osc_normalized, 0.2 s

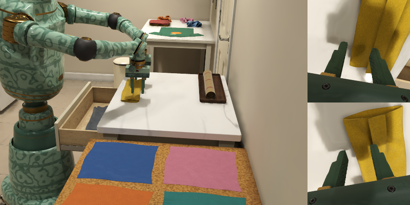R 557 -71 870, 0 -1 -100, -100 -7 0, 37. L 543 124 872, 1 1 -100, -100 -6 -1, 37. Base. Camera 791 -1621 1461, -9 92 -38, 99 11 2

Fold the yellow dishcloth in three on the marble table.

[-0.002, -0.002, -0.042, 0.000, 0.000, 0.000, 0.32, -0.009, 0.002, -0.046, -0.002, 0.008, 0.007, 0.32, 0.000, 0.000, 0.000]
